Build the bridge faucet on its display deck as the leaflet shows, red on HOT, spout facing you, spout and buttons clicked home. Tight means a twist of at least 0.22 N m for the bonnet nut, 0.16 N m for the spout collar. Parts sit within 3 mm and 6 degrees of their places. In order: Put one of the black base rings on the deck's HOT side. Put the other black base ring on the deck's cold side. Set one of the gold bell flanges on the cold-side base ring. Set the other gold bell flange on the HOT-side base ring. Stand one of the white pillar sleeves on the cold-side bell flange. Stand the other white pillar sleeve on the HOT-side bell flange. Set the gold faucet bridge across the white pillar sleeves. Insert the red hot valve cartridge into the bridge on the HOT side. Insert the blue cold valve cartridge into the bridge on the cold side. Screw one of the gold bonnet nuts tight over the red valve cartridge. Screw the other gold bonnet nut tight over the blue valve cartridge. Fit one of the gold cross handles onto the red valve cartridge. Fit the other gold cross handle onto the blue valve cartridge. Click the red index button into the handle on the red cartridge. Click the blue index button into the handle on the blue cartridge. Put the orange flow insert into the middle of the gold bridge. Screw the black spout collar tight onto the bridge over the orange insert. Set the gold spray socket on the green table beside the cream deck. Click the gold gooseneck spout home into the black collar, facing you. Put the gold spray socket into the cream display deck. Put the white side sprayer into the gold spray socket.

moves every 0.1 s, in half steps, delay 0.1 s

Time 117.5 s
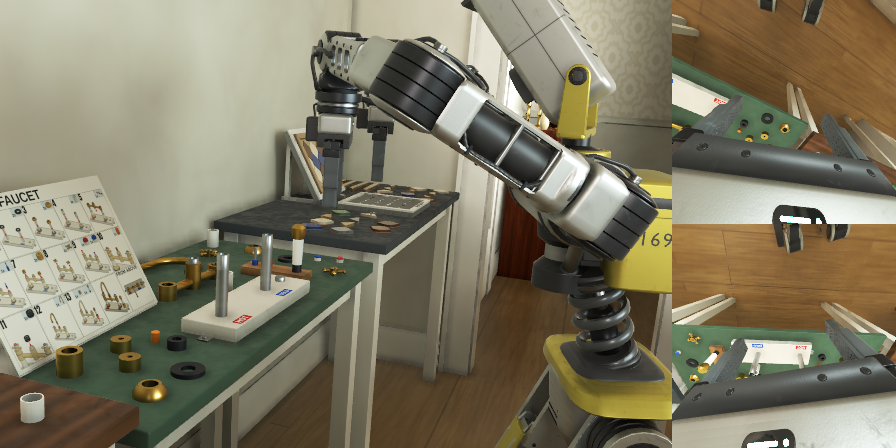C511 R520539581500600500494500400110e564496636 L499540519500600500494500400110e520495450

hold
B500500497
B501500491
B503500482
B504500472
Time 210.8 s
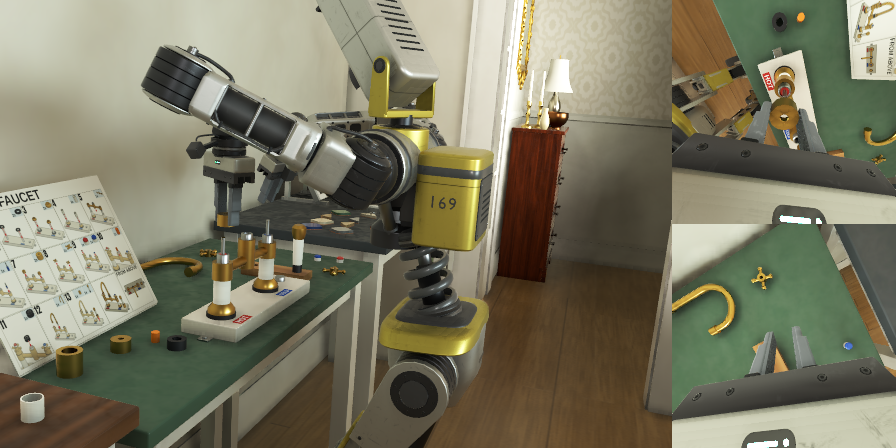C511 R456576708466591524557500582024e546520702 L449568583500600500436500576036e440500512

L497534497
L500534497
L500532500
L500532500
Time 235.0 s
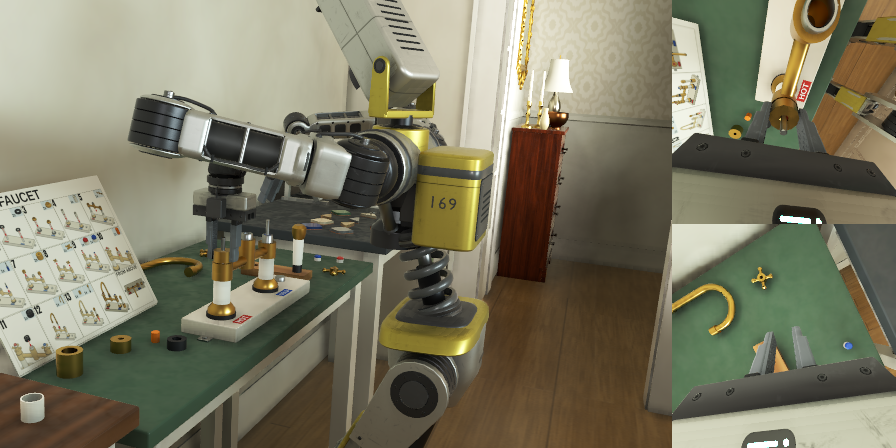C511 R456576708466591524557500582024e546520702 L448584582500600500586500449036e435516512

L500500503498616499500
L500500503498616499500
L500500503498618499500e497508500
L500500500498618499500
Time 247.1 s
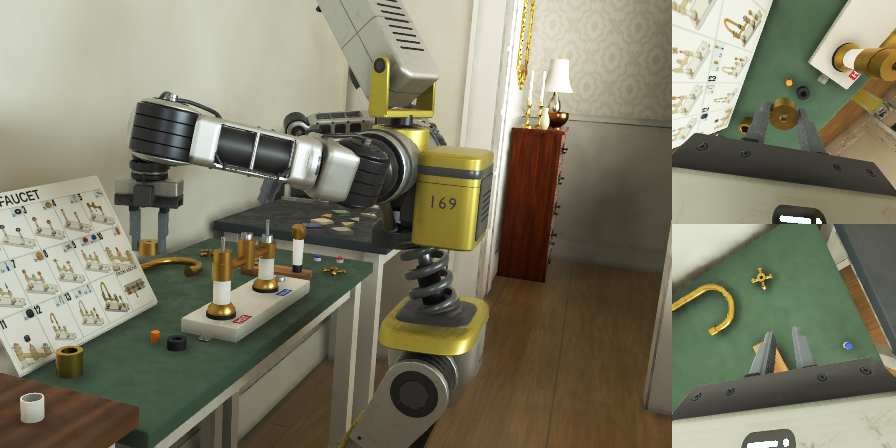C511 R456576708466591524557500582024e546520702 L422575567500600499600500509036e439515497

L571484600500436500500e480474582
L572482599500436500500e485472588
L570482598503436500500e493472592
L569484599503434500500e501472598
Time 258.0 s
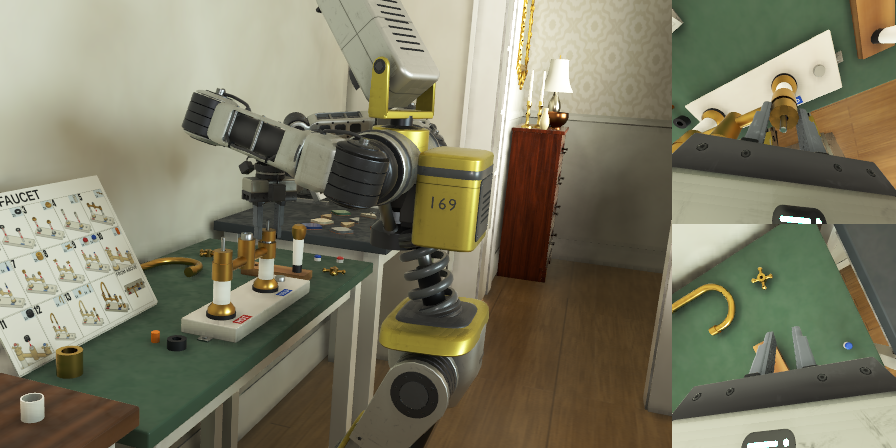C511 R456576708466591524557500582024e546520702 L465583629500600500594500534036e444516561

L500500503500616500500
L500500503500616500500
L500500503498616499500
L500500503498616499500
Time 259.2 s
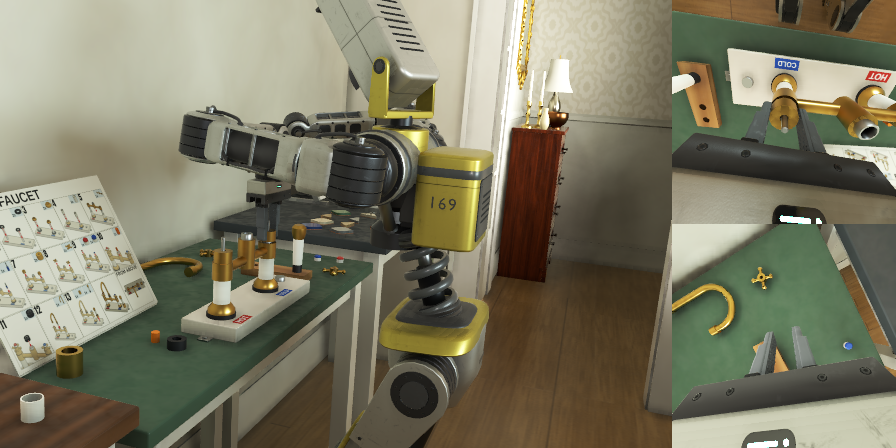C511 R456576708466591524557500582024e546520702 L465583629500600500438500421036e443523561

L502500501500616500500
L502500501500614500500
L502500501500604500500
L500500500500588500500
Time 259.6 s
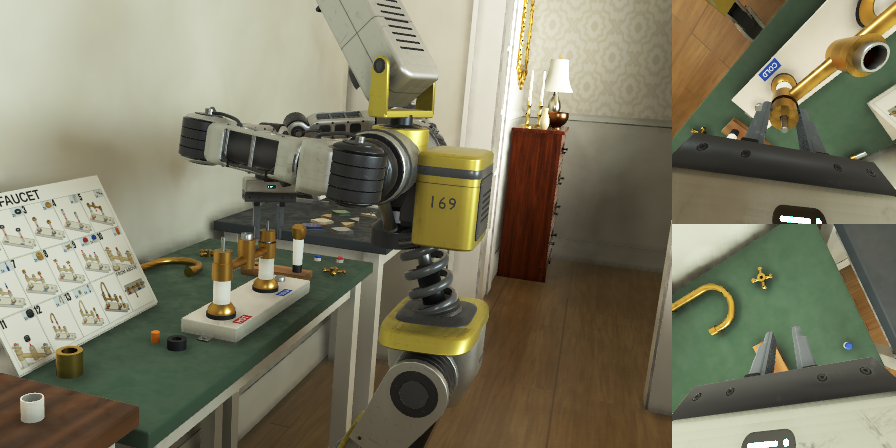C511 R456576708466591524557500582024e546520702 L465583629500600500400500492036e443524561

L500500500500556500500
hold
L500500500500504500500
hold
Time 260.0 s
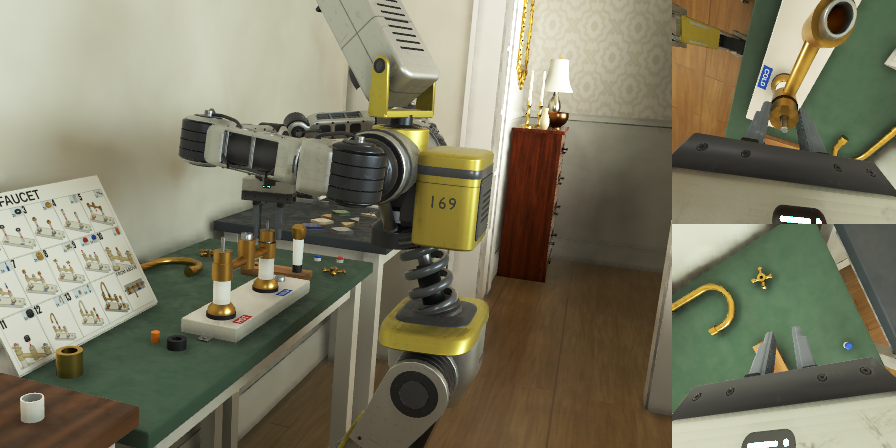C511 R456576708466591524557500582024e546520702 L465583629500600500401500517036e443525561

L500500500500500500513
hold
hold
L500498500
L500498500500498500500
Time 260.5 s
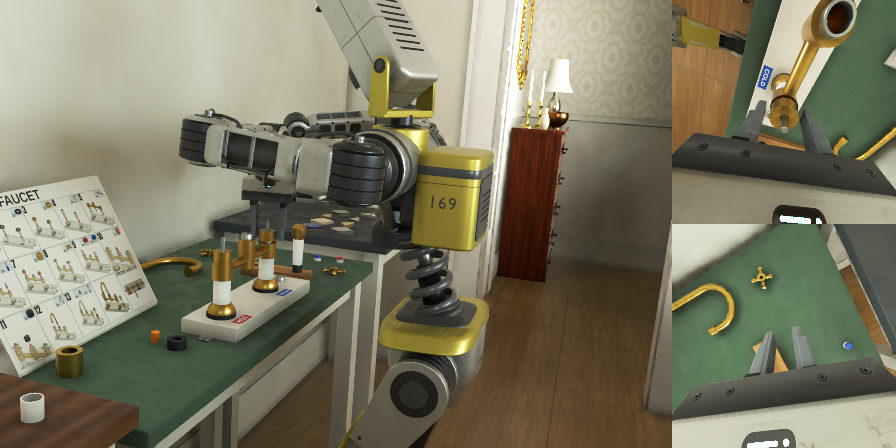C511 R456576708466591524557500582024e546520702 L465583629500600500401500517049e443525561

L500500500500474500500
L500502500499440502500
L500500500499412502500
L500500500500394500500
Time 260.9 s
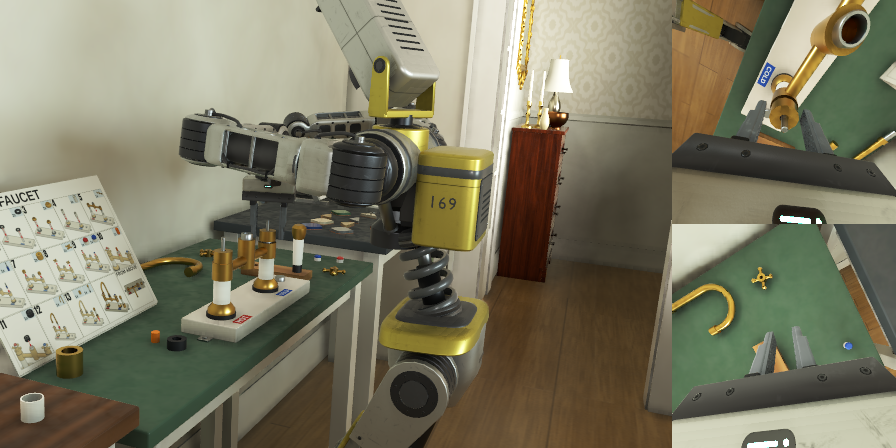C511 R456576708466591524557500582024e546520702 L465583629500600500401500487049e443524561

L500500500500386500500
L500500500500386500500
L500500500500386500500
L500500500500384500500
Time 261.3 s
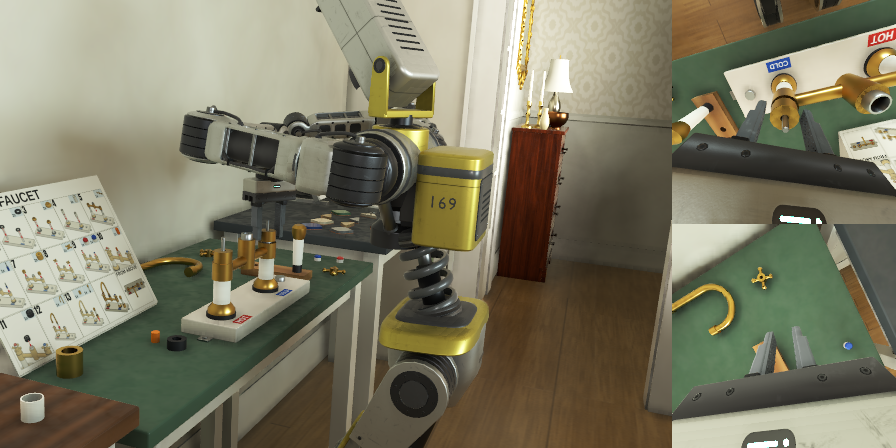C511 R456576708466591524557500582024e546520702 L466583629500600500443500418049e443523561

L500500500500384500500
L500500500500384500500
L500500500500384500500
L500500500502386501500e501486498
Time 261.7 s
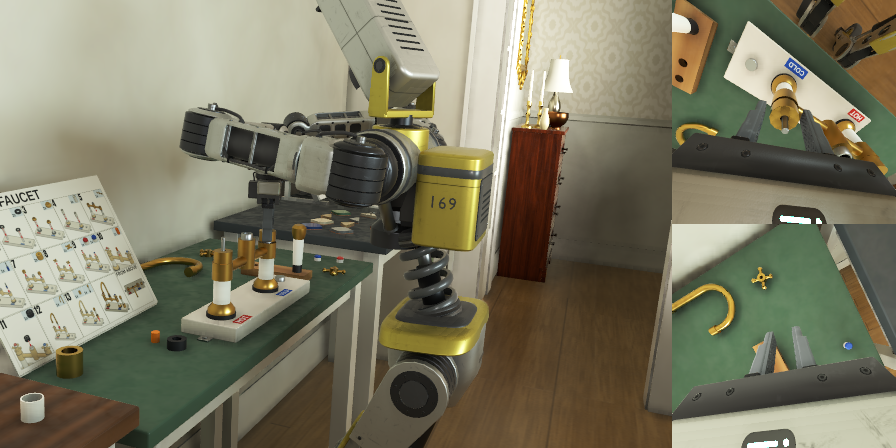C511 R456576708466591524557500582024e546520702 L465583629500600500526500403049e443521561

L500500500502386501500
L500500500500384500500
L500500500500384500500
L500500500500384500500
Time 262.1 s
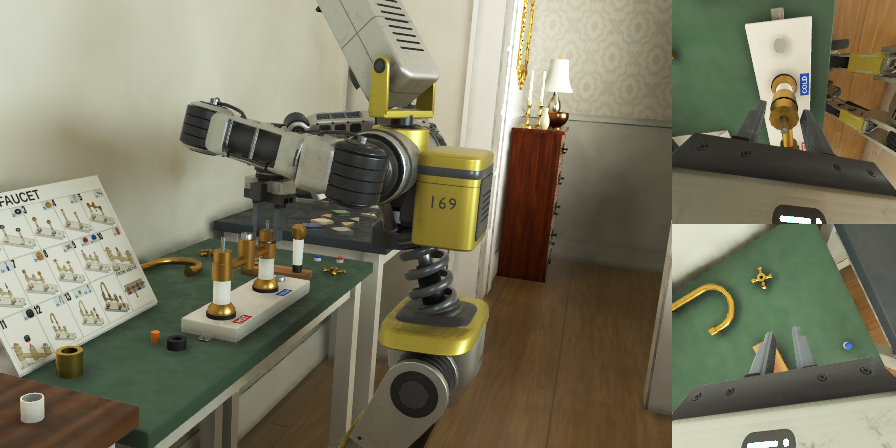C511 R456576708466591524557500582024e546520702 L465583629500600500590500456049e444519561

L500500500500386500500
L500500500500386500500e506480502
L500500500500384500500
L500500500500384500500
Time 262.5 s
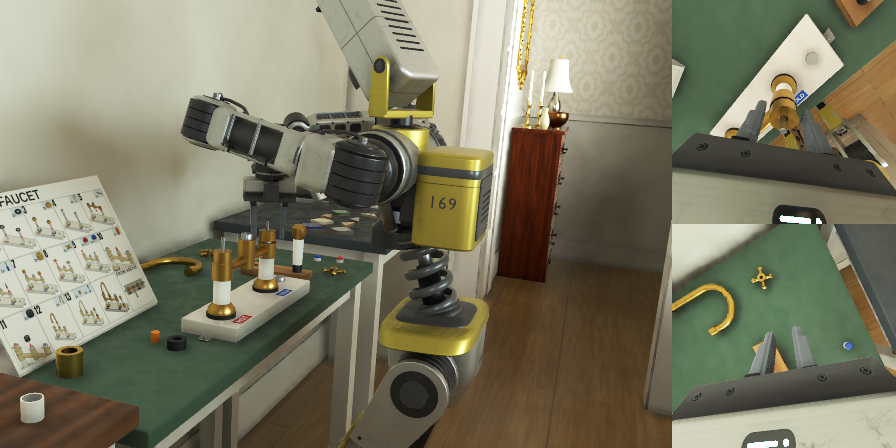C511 R456576708466591524557500582024e546520702 L465583629500600500592500540049e445515561

L500500500500386500500
L500500500500386500500
L500500500500384500500
L500500500500384500500
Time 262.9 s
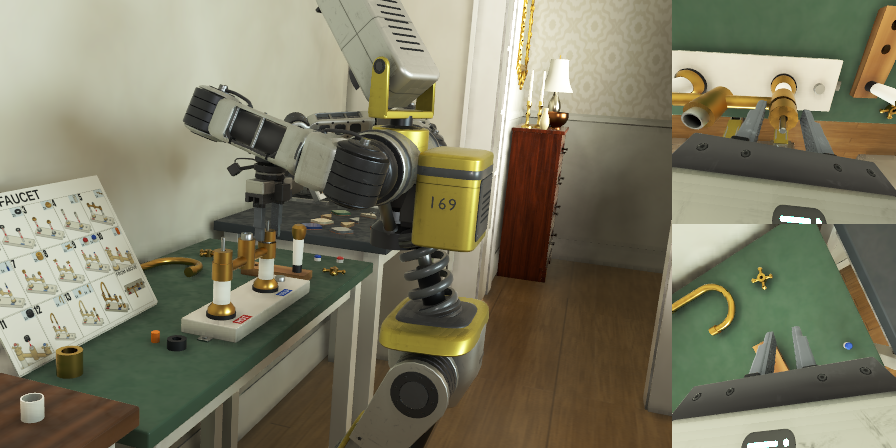C511 R456576708466591524557500582024e546520702 L465583629500600500530500595049e446512562

L500500500500384500500
L500500500500386500500
L500500500500396500500
L500500500500412500500
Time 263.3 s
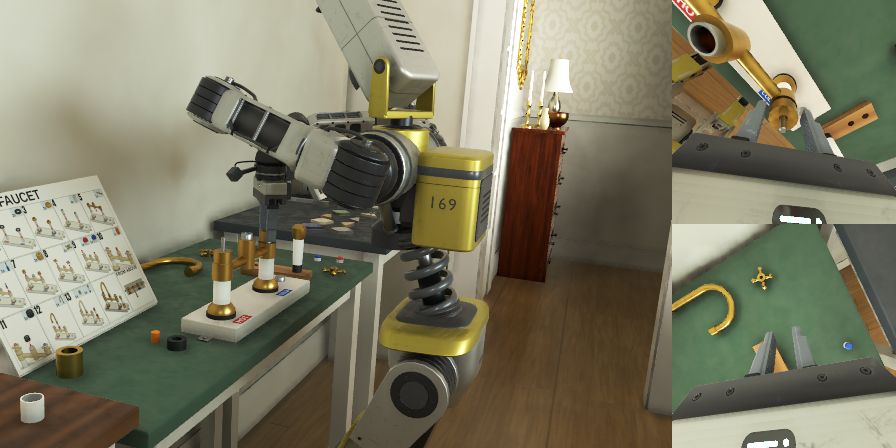C511 R456576708466591524557500582024e546520702 L465583629500600500448500586049e448508562

L500500500500446500500
L501500498500478500500
L500500500
hold
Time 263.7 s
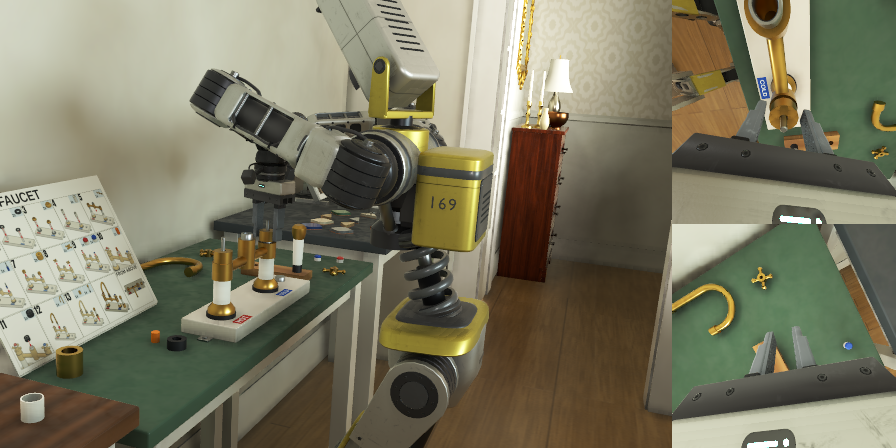C511 R456576708466591524557500582024e546520702 L466583629500600500423500563049e448506562

L500500500498502499460
L500500500498502499460
L500500500500500500460
hold
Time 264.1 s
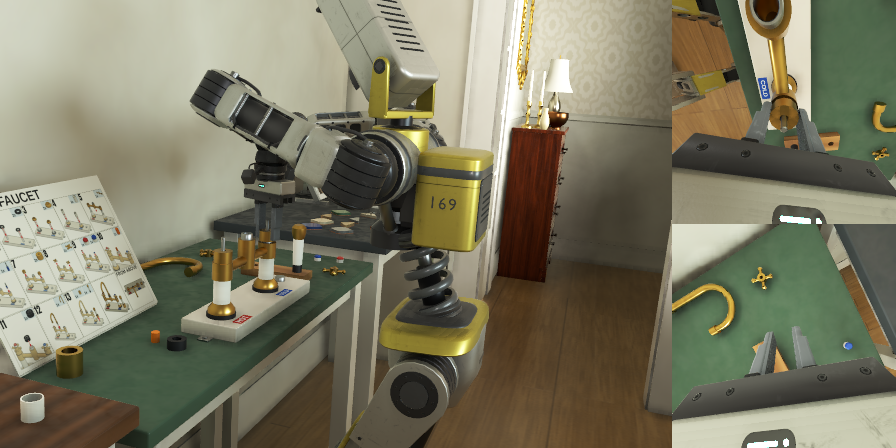C511 R456576708466591524557500582024e546520702 L465583629500600500423500564036e448507562

L500500500500502500500
L500500500500528500500
L499500502500560500500
L499500502500588500500
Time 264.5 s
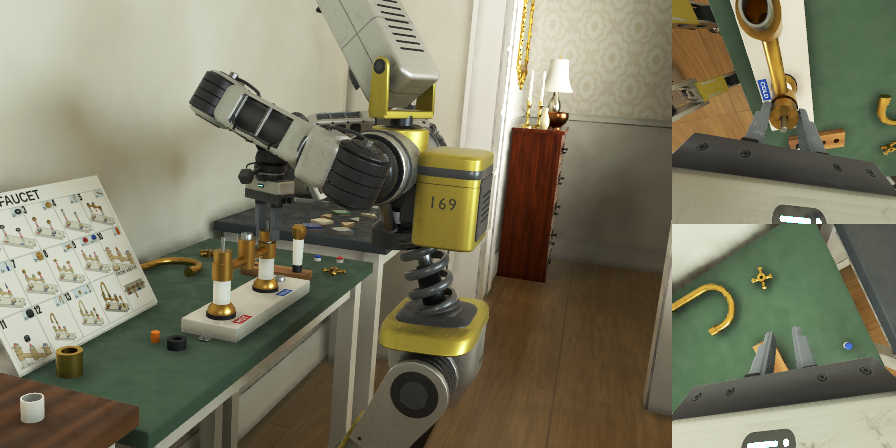C511 R456576708466591524557500582024e546520702 L465583629500600500439500579036e448508562

L499500502500604500500
L499500502500612500500
L499500502500616500500
L499500502500616500500
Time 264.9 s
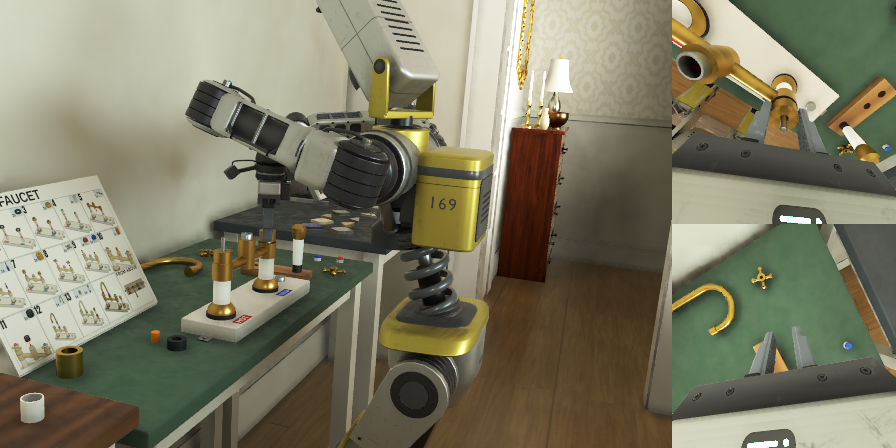C511 R456576708466591524557500582024e546520702 L465583629500600500515500599036e446512562

L500500503501616498500
L500500503501614498500
L500500503500614500500
L500500503500616500500
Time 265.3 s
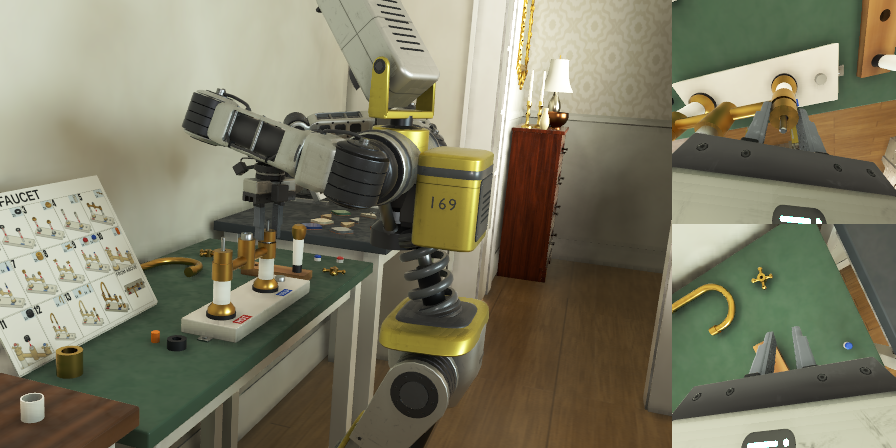C511 R456576708466591524557500582024e546520702 L465583629499600500584500554036e445516561

L500500503498616499500
L500500503498616499500
L500500503500616500500
L500500503501616498500
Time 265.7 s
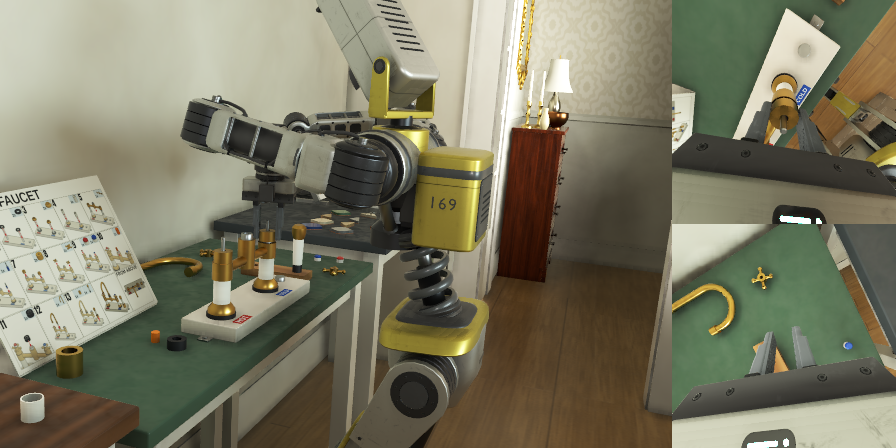C511 R456576708466591524557500582024e546520702 L465583629499600500596501471036e444519561

L500500503500616497500
L500500503498616499500
L502500501498614499500e500502500
L502500501498614499500
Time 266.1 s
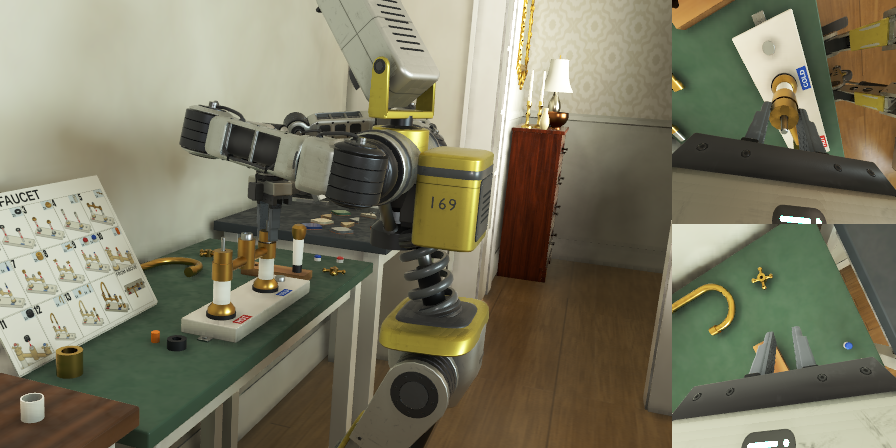C511 R456576708466591524557500582024e546520702 L465583629499600500540500409036e443521561

L502500501498616499500
L502500501498616499500
L502500501498616499500
L502500501498616499500
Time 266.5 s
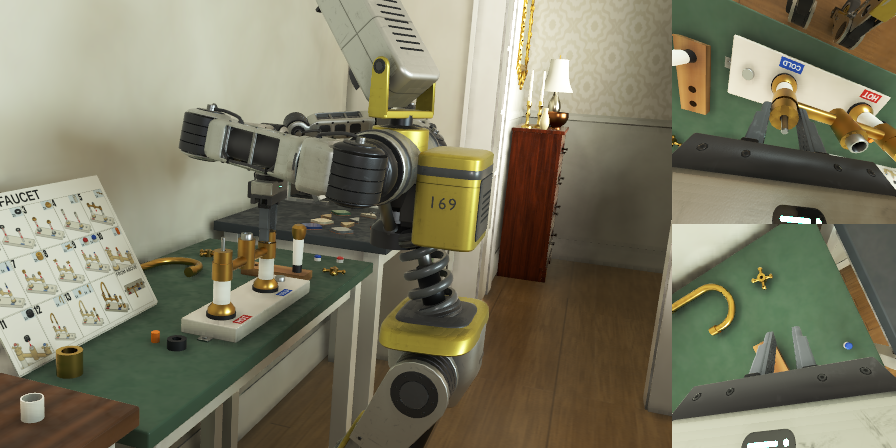C511 R456576708466591524557500582024e546520702 L465583629500600501457500410036e443523561

L502500501498616499500
L502500501498616499500
L502500501498614499500
L502500501497604500500
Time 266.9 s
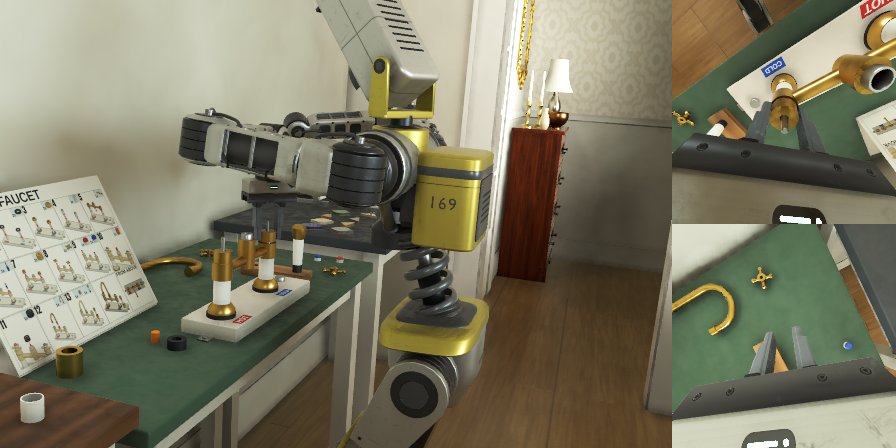C511 R456576708466591524557500582024e546520702 L465583629500600500404500473036e443525561

L502500501500588500500
L502500501500556500500
L502500501500522500500
hold
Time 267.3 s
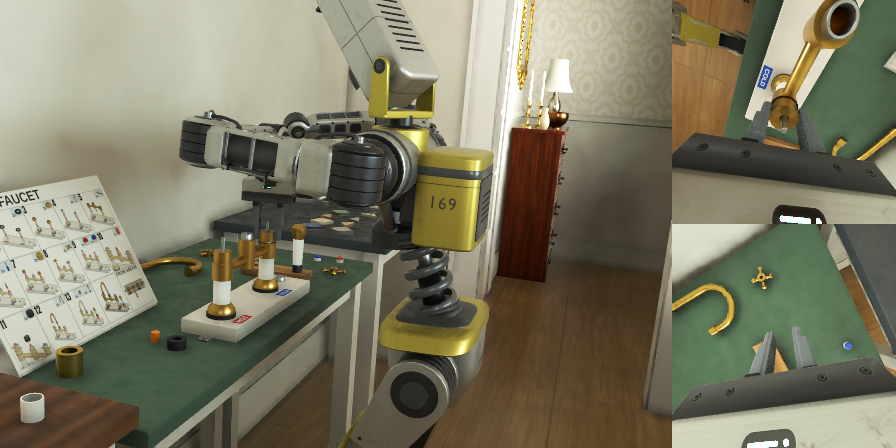C511 R456576708466591524557500582024e546520702 L465583629500600500401500516036e443525561

hold
L502500501500500500513
hold
hold
hold
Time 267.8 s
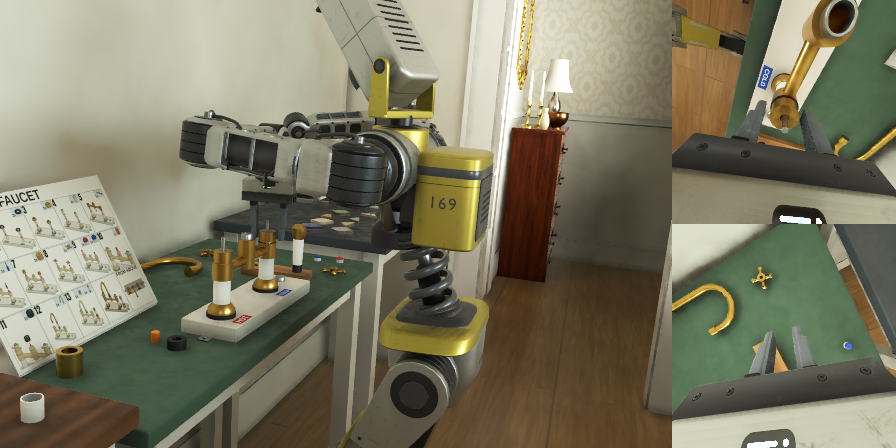C511 R456576708466591524557500582024e546520702 L466583629500600500401500517049e443525561

L498500499500488500500
L498500499500456500500
L500500500500424500500
L500500500500402500500
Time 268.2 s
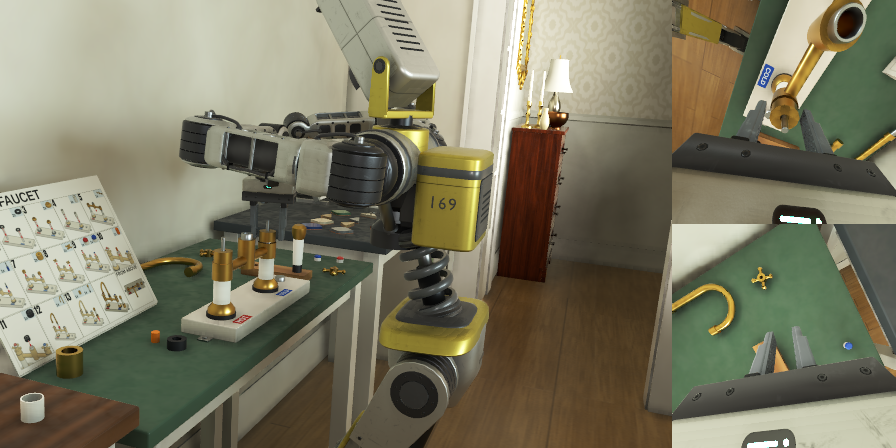C511 R456576708466591524557500582024e546520702 L466583629500600500400500495049e443525561

L500500500500390500500
L500500500500386500500
L500498500500386500500
L500500500500386500500e503486505
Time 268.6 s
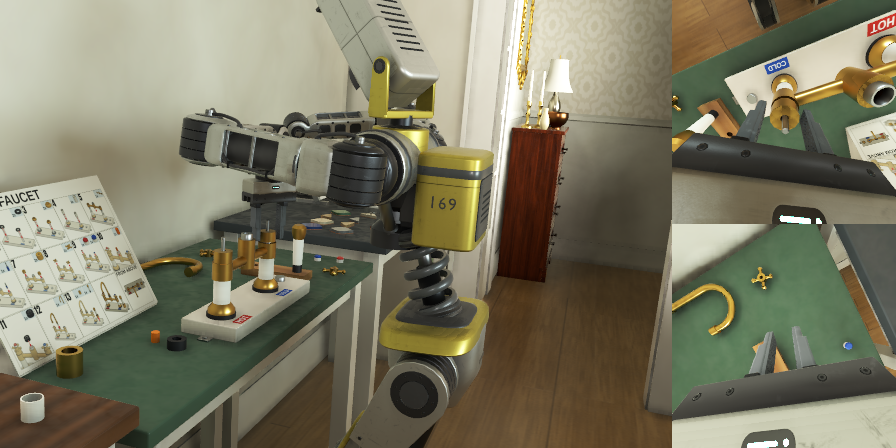C511 R456576708466591524557500582024e546520702 L466583629500600500435500424049e443524561

L500500500500384500500
L500500500500384500500
L500500500500384500500
L500500500500384500500
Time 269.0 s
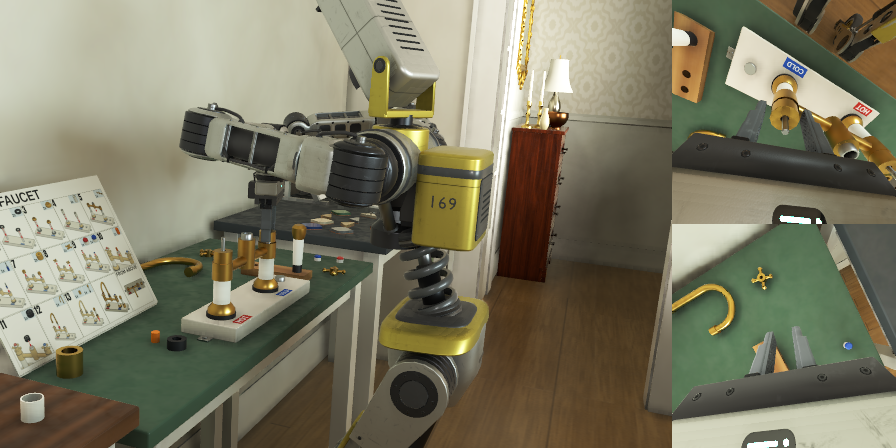C511 R456576708466591524557500582024e546520702 L466583629500600500515500401049e443521561

L500500500500386500500
L500500500500386500500
L500500500500384500500
L500500500500384500500
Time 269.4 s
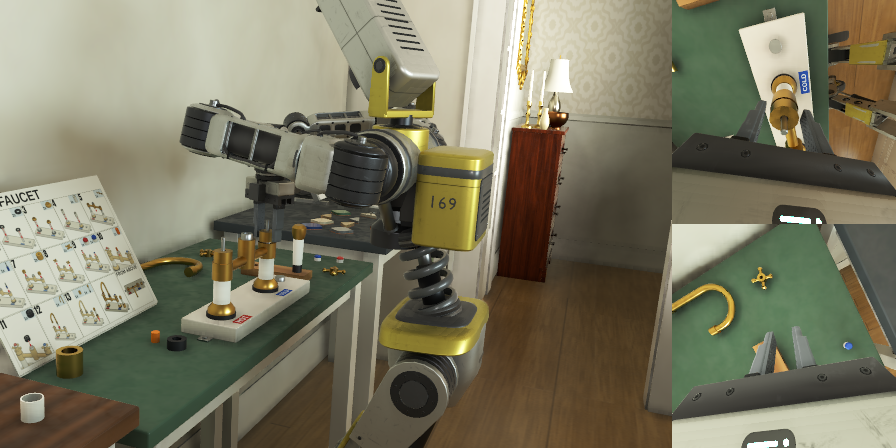C511 R456576708466591524557500582024e546520702 L466583629500600500585500447049e444520561

L500500500500384500500
L500500500500384500500
L500500500500386500500e506478502
L500500500500386500500
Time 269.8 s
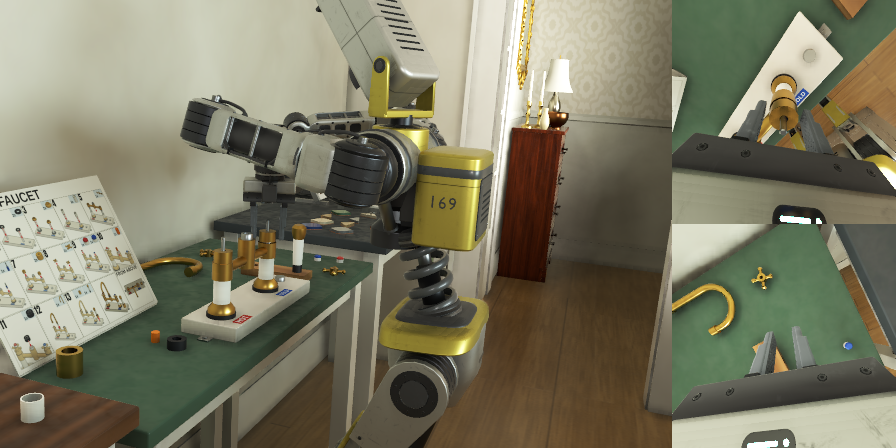C511 R456576708466591524557500582024e546520702 L466583629500600500595500530049e444516561

L500500500500384500500
L500500500500384500500
L500500500500386500500
L500500500499386502500
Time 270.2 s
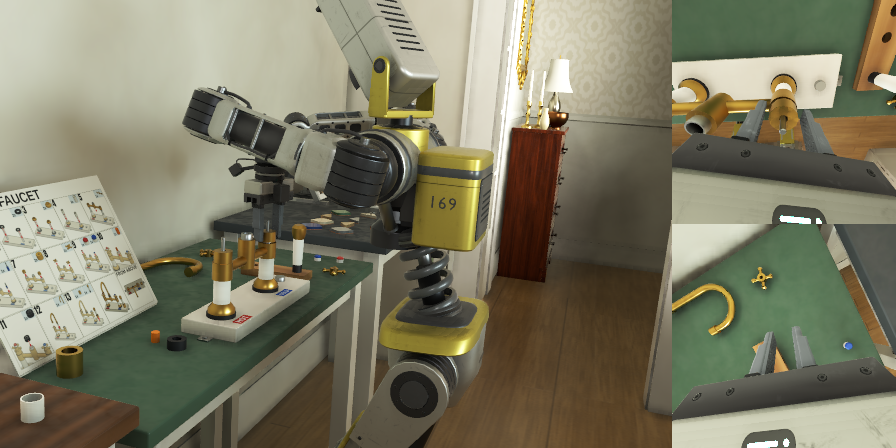C511 R456576708466591524557500582024e546520702 L465583629500600500540500592049e445513561

L500500500500384500500
L500498500500384500500
L500500500500390500500
L500500500500404500500
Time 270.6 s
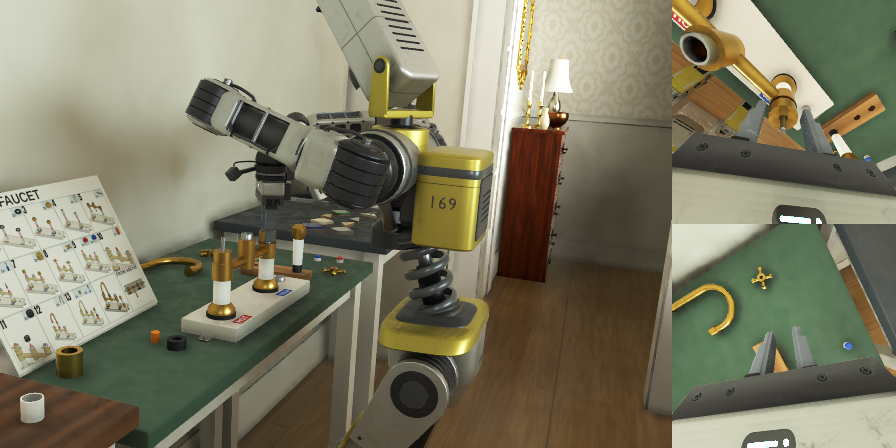C511 R456576708466591524557500582024e546520702 L465583629500600500457500590049e447509562

L500500500500426500500
L500500500500462500500
hold
hold
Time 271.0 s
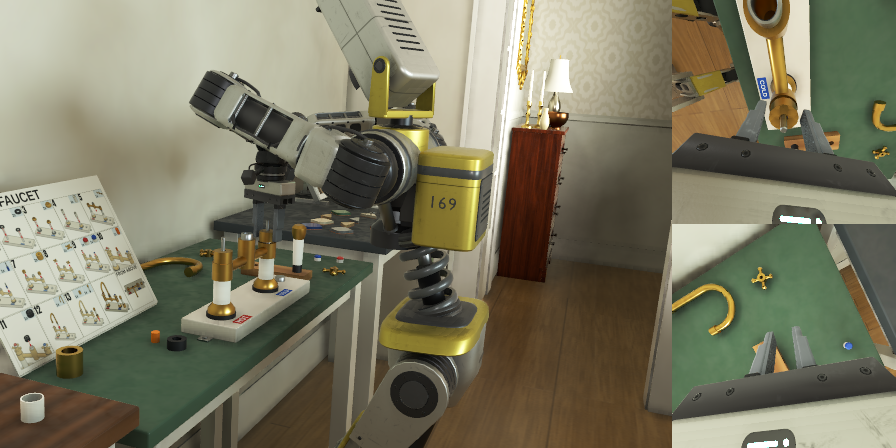C511 R456576708466591524557500582024e546520702 L465583629500600500423500563049e448507563

L500500500500500500460
L500500500500500500460
L500500500500500500463
hold
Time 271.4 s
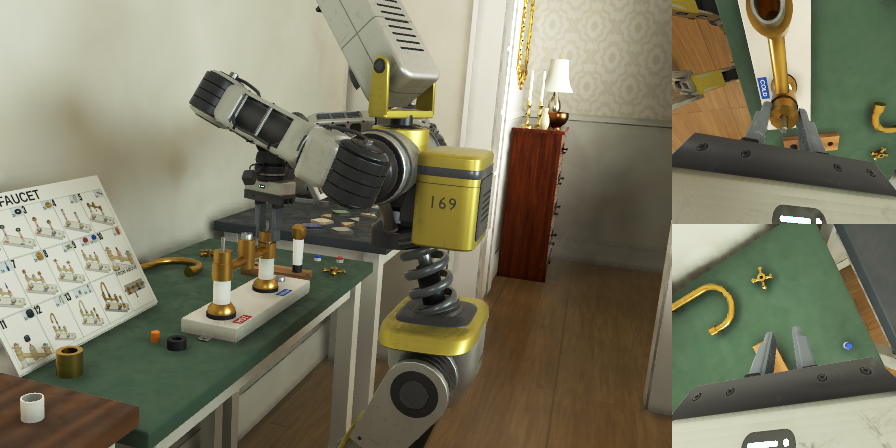C511 R456576708466591524557500582024e546520702 L466583629500600500423500563036e448507563

L500500500500502500500
L500500500500528500500
L500500500500560500500
L500500500500588500500
L500500500500606500500
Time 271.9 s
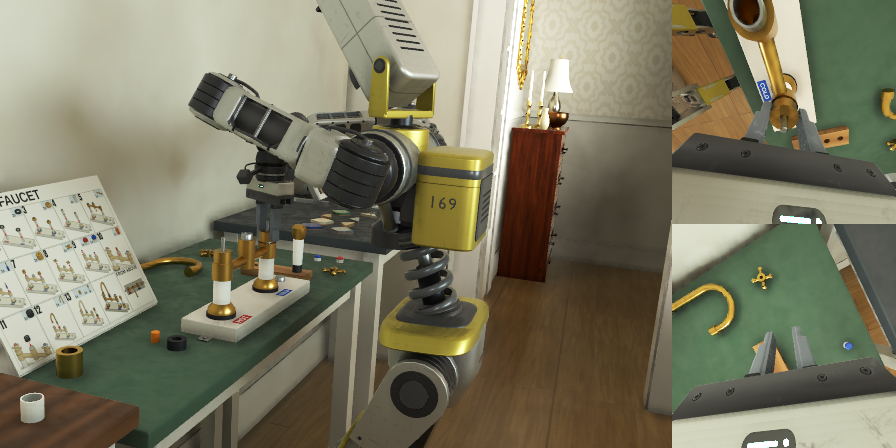C511 R456576708466591524557500582024e546520702 L466583629500600500445500583036e447509562

L499500502500614500500
L499500502498614499500
L499500502498614499500
L499500502498616499500
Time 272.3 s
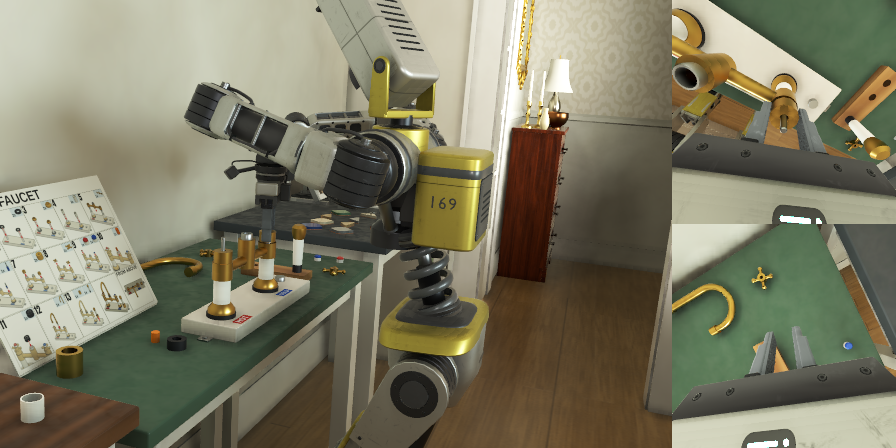C511 R456576708466591524557500582024e546520702 L466583629500600500525500597036e445514561

L499500502500616500500
L499500502500616500500
L500500503500616500500
L500500503500614500500
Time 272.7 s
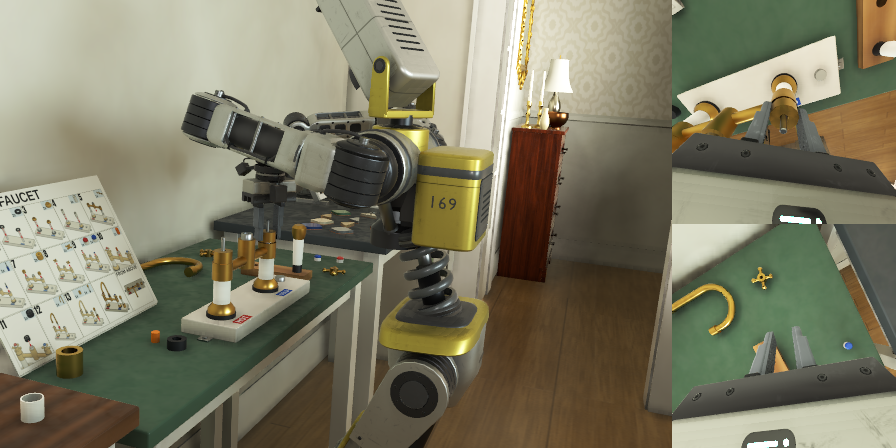C511 R456576708466591524557500582024e546520702 L466583629500600500590500544036e444517561

L500500503500614500500
L500500503500616500500
L500500503498616499500
L500500503498616499500
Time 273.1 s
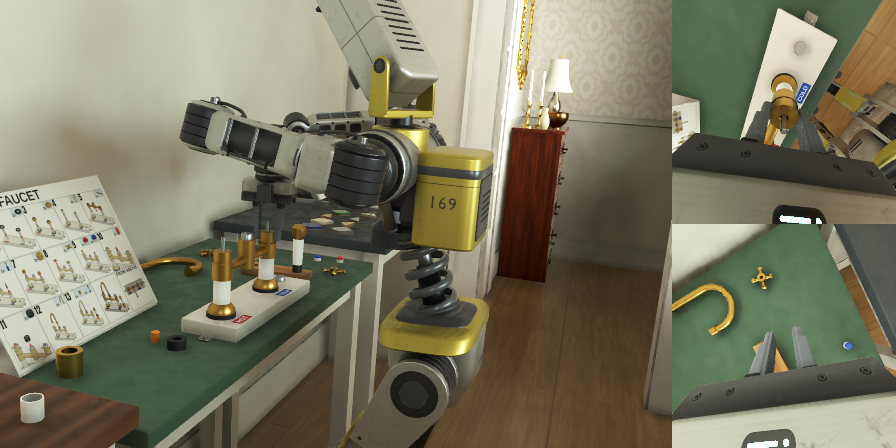C511 R456576708466591524557500582024e546520702 L465583629500600500592500461036e443520561

L500500503500616500500
L502500501500616500500
L502500501498616499500
L502500501498616499500
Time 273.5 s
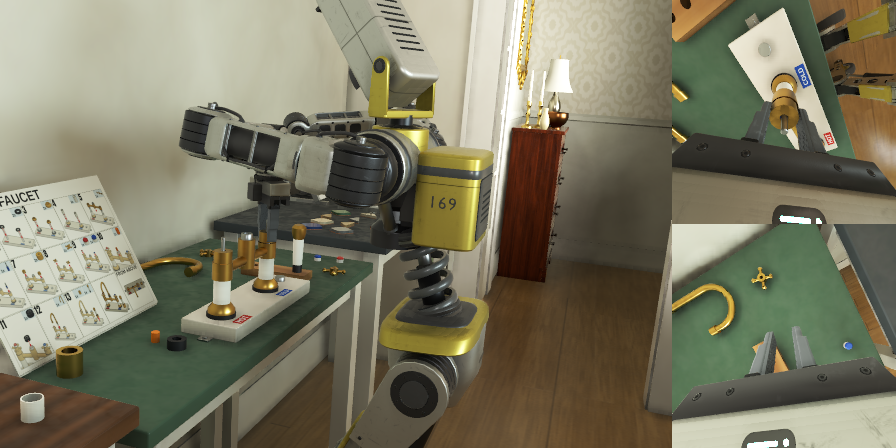C511 R456576708466591524557500582024e546520702 L465583629500600500530500405036e443522561

L502500501498616499500
L502500501498616499500
L502500501498616499500
L502500501498614499500
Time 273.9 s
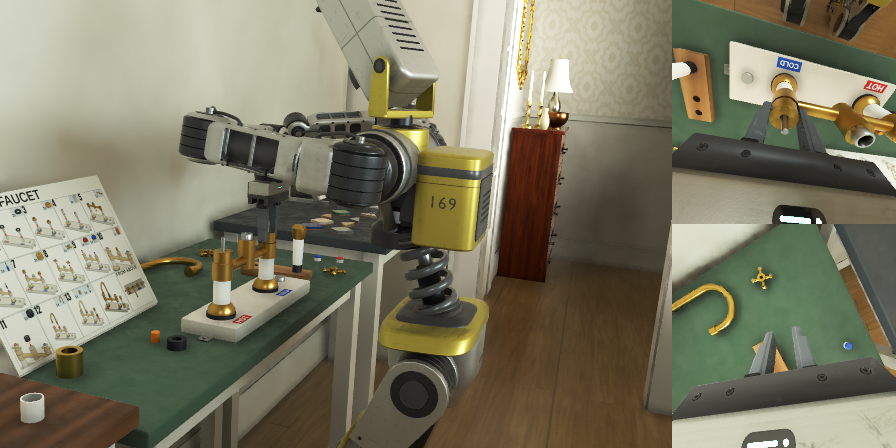C511 R456576708466591524557500582024e546520702 L465583629500600500447500415036e443524561

L502500501498614499500
L502500501498614499500
L502500501498604499500
L500500500500590500500
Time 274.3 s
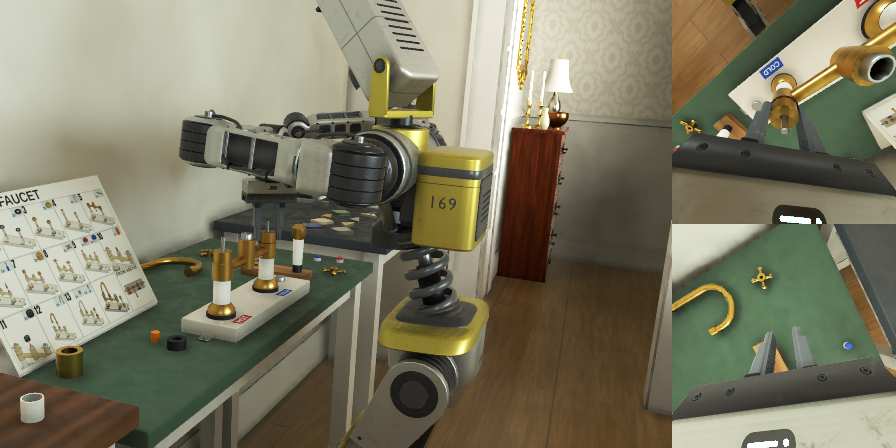C511 R456576708466591524557500582024e546520702 L465583629500600500402500482036e443526561

L500500500500556500500
L500500500500522500500
hold
hold
